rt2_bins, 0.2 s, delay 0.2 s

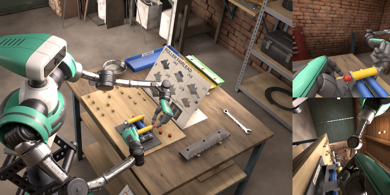R 418 118 100, 18 77 -61, -73 52 44, 0, tips 21 44 80, 17 47 124, 6 44 75, -10 40 66, -23 39 59. L 531 218 99, -42 -55 -72, -60 77 -24, 14, tips 15 -27 124, 15 -68 126, 6 -42 69, -10 -41 62, -22 -40 56. Base. Camera 497 -1088 1417, -2 75 -66, 99 9 8

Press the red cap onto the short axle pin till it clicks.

0 129 129 127 128 128 128 254 128 128 128 128 126 127 128 128 128 128 128 128 128 128 128 124 129 128 128 128 128 219 128 128 128 128 128 128 128 128 129 128 128 129 128 128 128 128 128 128
